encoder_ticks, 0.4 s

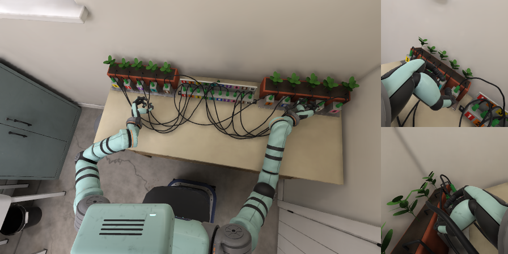R joints 37 30 9 78 131 63 -63, 675 -519 95, 95 -15 -26, -15 -99 0, 8, tips 14 25 90, 15 55 91, 5 37 62. L joints 42 49 -27 133 155 103 -77, 545 174 176, 72 -57 -39, -60 -80 5, 10, tips 14 -23 90, 15 -56 92, 5 -36 62. Torso joints 216. Base. Camera 250 -143 940, 25 15 -96, 17 -98 -10
2474,2391,2147,2936,3541,2763,1333,8,14,25,90,15,55,91,5,37,62,2522,2603,1740,3566,3808,3216,1177,10,14,-23,90,15,-56,92,5,-36,62,216,0,0,2048

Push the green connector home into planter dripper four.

2410,2415,2138,3042,3499,2790,1280,10,14,23,90,14,55,91,5,37,62,2521,2602,1739,3565,3808,3215,1177,10,15,-23,90,14,-56,92,5,-37,62,216,0,0,2048
